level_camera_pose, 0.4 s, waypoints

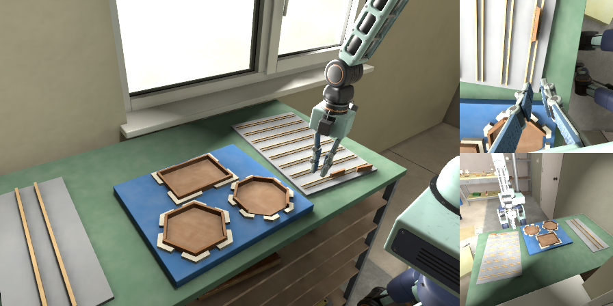R 279 533 749, -1 100 0, 80 1 -60, 17. Base. Camera 620, 2 55 83, 100 -4 0
R570633437499600500580501440017 B500500500

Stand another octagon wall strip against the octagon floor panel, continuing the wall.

R588638452499600500553501415017
